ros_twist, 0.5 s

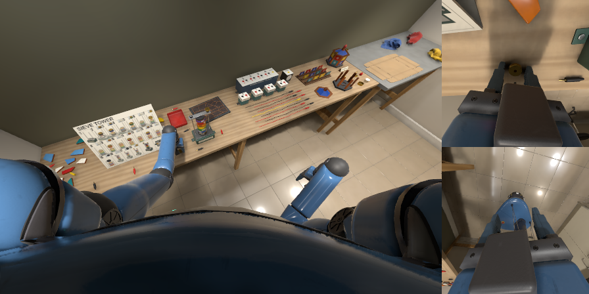R 316 -416 168, 0 0 -100, -64 -76 0, 69. L 545 307 18, 0 0 -100, 21 -98 0, 43. Base. Camera 96 3 909, 48 2 -87, 5 -100 0

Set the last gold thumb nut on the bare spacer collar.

right_twist: {linear: {x: 0.000, y: 0.000, z: 0.000}, angular: {x: 0.00, y: 0.00, z: 0.00}}
right_gripper: {position: 0.069}
left_twist: {linear: {x: 0.001, y: 0.000, z: -0.005}, angular: {x: 0.00, y: 0.00, z: 0.00}}
left_gripper: {position: 0.003}
cmd_vel: {linear: {x: 0.000, y: 0.000}, angular: {z: 0.000}}
